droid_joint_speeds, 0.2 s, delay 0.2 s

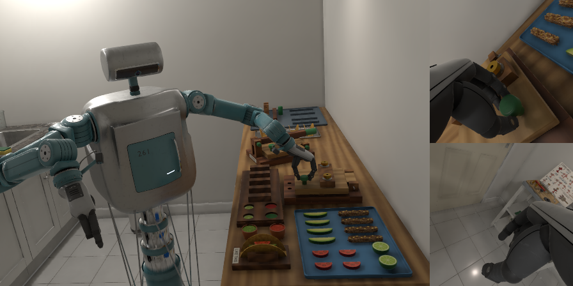R joints 79 63 -58 95 -115 76 -134, 563 -375 275, 3 16 -99, 97 -25 -1, 29, tips 15 17 124, 15 77 125, 6 43 74. L joints 10 68 -14 114 30 -82 74, 433 481 94, 0 2 -100, -70 -71 -1, 22, tips 15 -23 124, 24 -64 125, 6 -56 124. Torso joints 368. Base. Camera 1396 -576 734, -79 53 -31, 59 80 -11

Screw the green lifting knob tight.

[0.00, 0.00, 0.00, 0.00, 0.00, 0.00, 0.00, 0.71, 0.000, 0.000, 0.000, 0.000, 0.000, 0.000, 0.000, 0.000, 0.000, 0.00, 0.00, 0.00, 0.00, 0.00, 0.00, 0.00, 0.72, -0.001, 0.021, 0.001, 0.001, -0.018, 0.002, 0.000, -0.019, 0.002, 0.000, 0.000, 0.000, 0.00]
